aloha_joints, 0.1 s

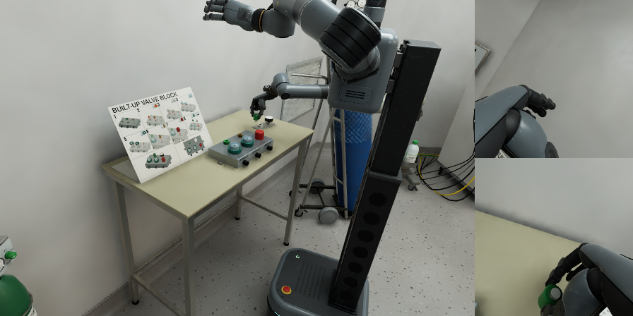R joints -6 44 -22 117 9 -66 74, 509 -294 945, 8 22 -97, 85 -52 -5, 12, tips 15 25 123, 25 62 124, 6 45 63, -14 42 56. L joints -31 103 62 142 -142 50 -31, 494 165 1439, 74 -64 -21, -67 -67 -33, 96, tips 17 13 122, 29 -106 123, 6 -107 125, -18 -107 121. Torso joints 801. Base. Camera 30 1163 1493, 32 -82 -47, -92 -39 5
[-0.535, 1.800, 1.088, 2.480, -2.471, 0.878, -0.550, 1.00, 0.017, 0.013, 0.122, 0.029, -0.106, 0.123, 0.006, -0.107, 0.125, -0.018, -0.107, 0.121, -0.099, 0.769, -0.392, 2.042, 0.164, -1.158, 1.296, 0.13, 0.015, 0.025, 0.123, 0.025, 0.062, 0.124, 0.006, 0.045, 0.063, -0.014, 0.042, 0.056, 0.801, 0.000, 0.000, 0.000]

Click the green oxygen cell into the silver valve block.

[-0.534, 1.801, 1.089, 2.480, -2.469, 0.879, -0.550, 1.00, 0.017, 0.013, 0.122, 0.029, -0.106, 0.124, 0.006, -0.107, 0.125, -0.018, -0.107, 0.121, -0.004, 0.696, -0.501, 2.050, 0.086, -1.279, 1.354, 0.00, 0.022, 0.052, 0.114, 0.023, 0.036, 0.112, 0.006, 0.045, 0.063, -0.013, 0.042, 0.056, 0.801, 0.000, 0.000, 0.000]
